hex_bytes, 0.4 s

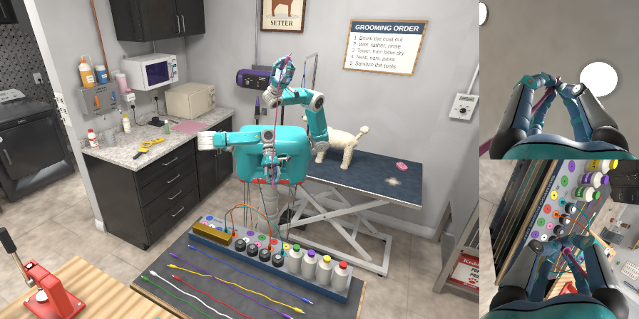R 144 721 1085, 8 80 -59, -63 -42 -65, 6, tips 0 -4 122, 13 0 121, 0 16 122, -6 0 123. L 175 182 1070, 17 -82 -54, 98 12 14, 2, tips 0 1 122, 14 0 122, 0 -15 122, -7 0 123. Base. Camera 1923, 0 48 88, 100 1 0

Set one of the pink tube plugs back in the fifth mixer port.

6F485283D7E37B884BFFF80080080080080080080080080080080080095C87B6B86E792076CFFF800800800800800800800800800800800800800800800
